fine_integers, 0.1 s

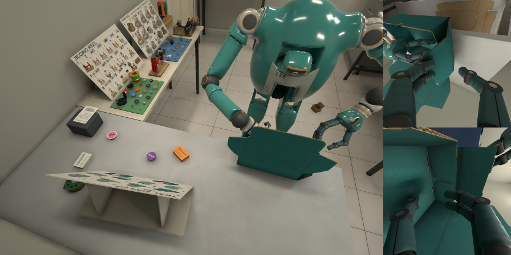R 456 36 858, 18 91 -36, -3 37 93, 52, tips 0 -66 149, 12 3 138, -12 3 138. L 403 166 912, 54 -49 -68, 21 86 -46, 44, tips 0 31 145, 12 -30 147, -12 -30 146. Base. Camera 1007 -166 1580, -60 -23 -77, -32 95 -4
45555,3627,85825,1157,24567,16669,5201,0,-6593,14886,1152,319,13815,-1151,315,13814,40327,16573,91179,753,24279,-6901,4427,0,3101,14538,1151,-3026,14662,-1151,-3045,14646,0,0,0

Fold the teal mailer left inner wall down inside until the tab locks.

45483,3821,85336,1156,24541,16791,4800,0,-7415,14588,1152,-1027,12918,-1151,-1030,12916,40387,16583,91114,756,24283,-6883,4429,0,3128,14543,1152,-2945,14663,-1151,-3074,14654,-3,-11,-1
